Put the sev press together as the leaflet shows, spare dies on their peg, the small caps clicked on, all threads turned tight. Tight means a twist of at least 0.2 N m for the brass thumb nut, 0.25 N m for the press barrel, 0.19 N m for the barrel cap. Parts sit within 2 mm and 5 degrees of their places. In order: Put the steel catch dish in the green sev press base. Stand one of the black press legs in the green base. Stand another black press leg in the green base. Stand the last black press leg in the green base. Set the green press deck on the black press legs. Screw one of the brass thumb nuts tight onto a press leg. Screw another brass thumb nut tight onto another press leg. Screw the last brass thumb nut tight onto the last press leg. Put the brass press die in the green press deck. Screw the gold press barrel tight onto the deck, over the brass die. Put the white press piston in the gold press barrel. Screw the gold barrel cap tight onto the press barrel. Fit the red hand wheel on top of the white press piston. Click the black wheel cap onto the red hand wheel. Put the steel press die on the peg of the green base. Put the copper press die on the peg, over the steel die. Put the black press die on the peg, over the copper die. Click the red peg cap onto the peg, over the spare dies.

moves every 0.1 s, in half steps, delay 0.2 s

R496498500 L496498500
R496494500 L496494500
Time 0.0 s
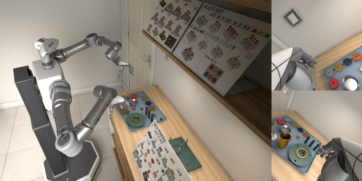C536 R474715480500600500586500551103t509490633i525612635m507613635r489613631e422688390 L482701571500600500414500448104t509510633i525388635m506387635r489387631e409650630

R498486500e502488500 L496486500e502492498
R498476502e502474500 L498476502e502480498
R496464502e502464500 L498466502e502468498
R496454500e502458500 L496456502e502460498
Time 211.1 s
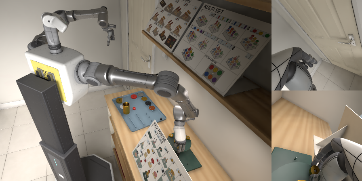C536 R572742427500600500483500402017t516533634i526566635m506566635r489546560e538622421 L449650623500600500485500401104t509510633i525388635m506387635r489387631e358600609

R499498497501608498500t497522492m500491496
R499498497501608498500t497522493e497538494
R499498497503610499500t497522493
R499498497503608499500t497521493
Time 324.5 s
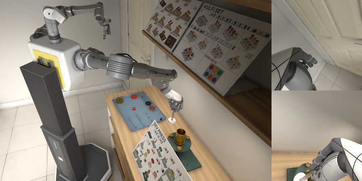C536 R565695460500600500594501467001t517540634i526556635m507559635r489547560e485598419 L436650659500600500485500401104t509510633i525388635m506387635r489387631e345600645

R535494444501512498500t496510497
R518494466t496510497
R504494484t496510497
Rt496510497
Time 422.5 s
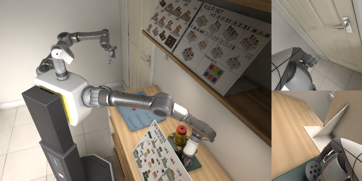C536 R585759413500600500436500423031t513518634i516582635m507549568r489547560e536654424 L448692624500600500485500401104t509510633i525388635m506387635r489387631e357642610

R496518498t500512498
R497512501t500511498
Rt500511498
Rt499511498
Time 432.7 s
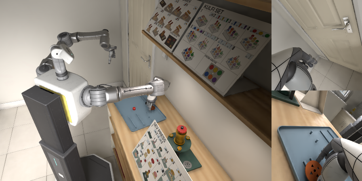C536 R538767548500600500448500414033t513517634i516585635m507547580r489543571e537681497 L448692624500600500485500401104t509510633i525388635m506387635r489387631e357642609

R498478499t500511499m500500497r500500497
R498452495t501511498i502487498m500500497r500500497
R503426470t501512498m500500497r500500497
R508416443t501512498m500500497r500501497
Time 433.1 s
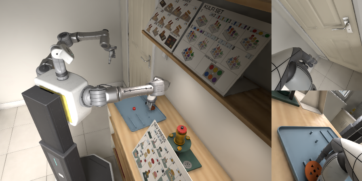C536 R538766548500600500448500414031t513518634i516582636m507547576r489543567e537680497 L449692624500600500485500401104t509510633i525388635m506387635r489387631e357642609

R512424418t501513498m500500497r500501497
R514436406499502502500t501513498m500500497r500501497
R515444399t501512498m500500497
R515446399497504501500t501512499m500501497r500501498
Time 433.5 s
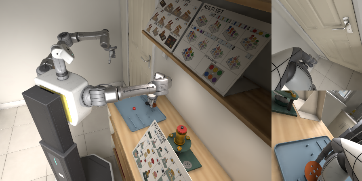C536 R540751538501600501449501414031t513517634i517582635m507547572r489544563e542669484 L448692624500600500485500401104t509510633i525388635m506387635r489387631e357642609

R516448398
R516448398497504501500
R515448395t501513498m500501499r500501499
R515448395499504502500
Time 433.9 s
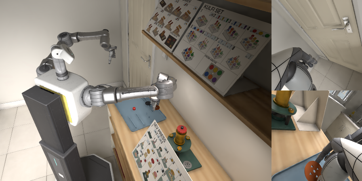C536 R543740518501600501447501415031t513517634i517582635m507548568r489545561e544660464 L449692624500600500485500401104t509510633i525388635m506387635r489387631e357642609

R517448396
R516448398497504501500
R516448398497504501500
R517448396497504501500
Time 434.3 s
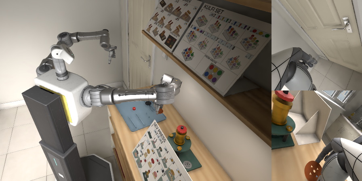C536 R547730497500600501445501416031t513518634i517582635m507549567r489546560e541652443 L449692624500600500485500401104t509510633i525388635m506387635r489387631e357642609

R519450397498504499500
R521452398498504499500
R523452397498504499500
R526454396497504501500
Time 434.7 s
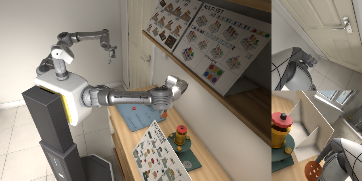C536 R551720476500600501443501418031t513518634i517582635m507549567r489546560e534645424 L449692624500600500485500401104t509510633i525388635m506387635r489387631e357642609

R528456397497504501500
R531458399498504499500
R536460399e466492457
R542464400498504499500e472492467
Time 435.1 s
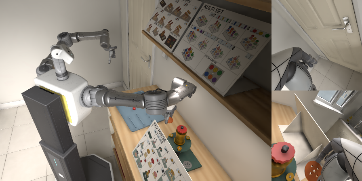C536 R557711455500600500441500420031t513518634i517582635m507549567r489546560e525640410 L448692624500600500485500401104t509510633i525388635m506387635r489387631e357643609

R549472404e482484486
R559482407498504499500e493476505
R566504415e508484520
R567528425498502499500e523504526
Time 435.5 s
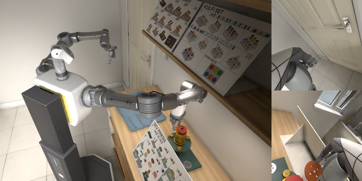C536 R566704434499600501439500421031t513518634i517582635m507549567r489546560e518636403 L448692624500600500485500401104t509510633i525388635m506387635r489387631e357642610

R560560439499502497500
R547586455497502496500
R531602467497502496500
R520608479
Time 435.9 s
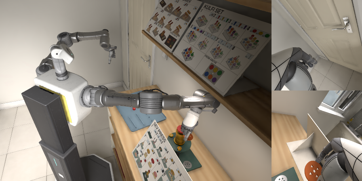C536 R579709419499600501437500423031t513518634i517582635m507549567r489546560e521636407 L448692624500600500485500401104t509510633i525388635m506387635r489387631e357642610

R509610487
R505612491
R503610495
R499606497
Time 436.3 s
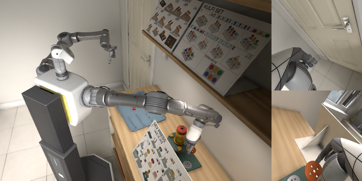C536 R585731414499600500436499423031t513518634i517582635m507549567r489546560e528643413 L449692624500600500485500401104t509510633i525388635m506387635r489387631e357642610

R498588499
R496564500
R496534500t503512499i500488498
Rt503512499
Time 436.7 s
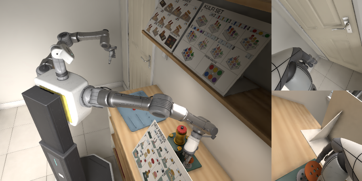C536 R585753413499600500436499423031t513518634i517582635m507549567r489546560e534652419 L449692624500600500485500401104t509510633i525388635m506387635r489387631e357642610

Rt503512499
Rt503513498
R498498499t503513498
R498502499t503513498
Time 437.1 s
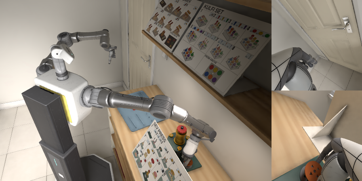C536 R585758413500600500436500423031t513517634i515582635m507549567r489546560e535655420 L448692624500600500485500401104t509510633i525388635m506387635r489387631e357642610

R497508501t503512499
R497512501
R497516501
R496518500
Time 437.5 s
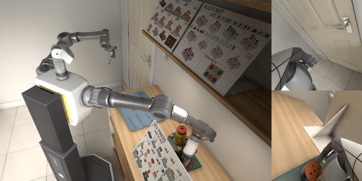C536 R585759413500600500436500423031t513518634i515582635m507549567r489546560e535655421 L449692624500600500485500401104t509510633i525388635m506387635r489387631e357642610

R496518498
R498510499
R498502499
hold
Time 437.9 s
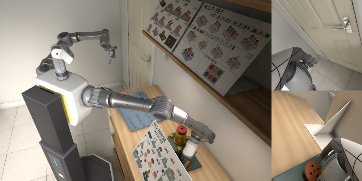C536 R585763413500600500436500423031t513518634i515582635m507549567r489546560e536658422 L448692624500600500485500401104t509510633i525388635m506387635r489387631e357642610

hold
Rt502506499i501494499
Rt500501500i500500501
Rt500499500i500501500
